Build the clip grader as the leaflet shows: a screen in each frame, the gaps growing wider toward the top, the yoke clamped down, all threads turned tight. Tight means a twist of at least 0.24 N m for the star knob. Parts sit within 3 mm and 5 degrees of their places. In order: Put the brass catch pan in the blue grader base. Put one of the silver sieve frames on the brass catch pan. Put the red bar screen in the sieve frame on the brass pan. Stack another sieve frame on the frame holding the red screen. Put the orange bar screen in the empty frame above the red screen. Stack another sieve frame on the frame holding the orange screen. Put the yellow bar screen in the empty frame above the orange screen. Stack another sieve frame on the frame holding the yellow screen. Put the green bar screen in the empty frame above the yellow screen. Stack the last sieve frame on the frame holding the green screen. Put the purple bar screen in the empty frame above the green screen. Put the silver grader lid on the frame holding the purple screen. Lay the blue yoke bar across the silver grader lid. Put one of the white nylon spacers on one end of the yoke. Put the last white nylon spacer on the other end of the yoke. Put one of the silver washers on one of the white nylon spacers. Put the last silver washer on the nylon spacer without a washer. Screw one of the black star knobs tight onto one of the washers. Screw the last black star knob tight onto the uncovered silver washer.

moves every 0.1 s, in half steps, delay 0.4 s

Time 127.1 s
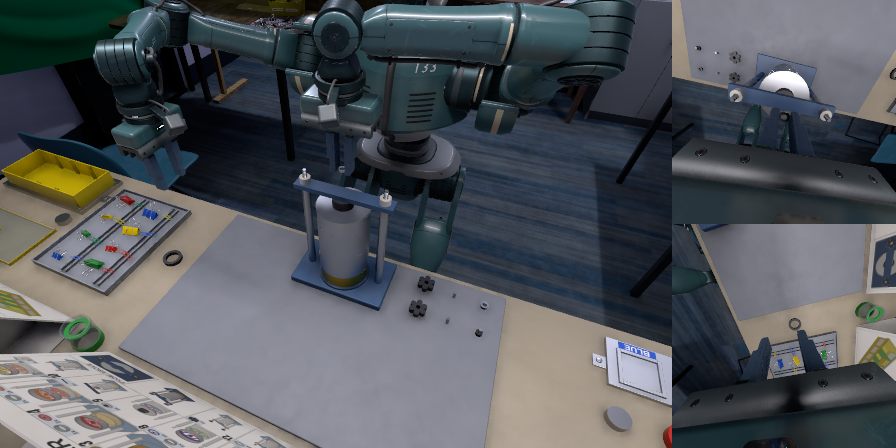C544 R424607391500600500460500408037e413560465 L503592378500600499409500541015e578540370

hold
hold
L500500500
hold
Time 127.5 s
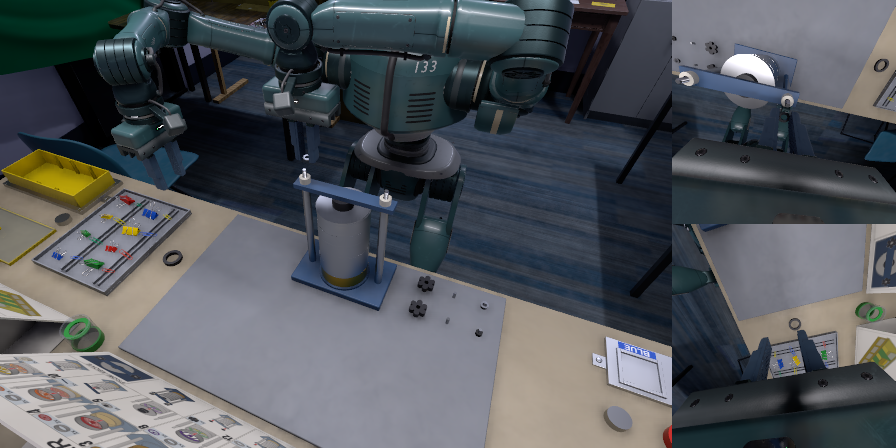C544 R424607391500600500460500408037e413560465 L487592388500600500409500541015e562540375

hold
hold
L499506494
L498512490
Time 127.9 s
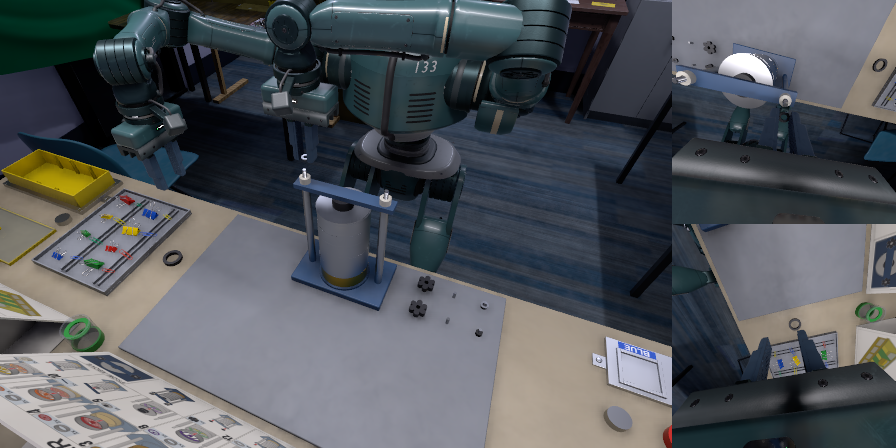C544 R424607391500600500460500408037e413560465 L487592388500600500409500541015e562540375

L496514489
L495514491
L497514495
L498512499
L500512500
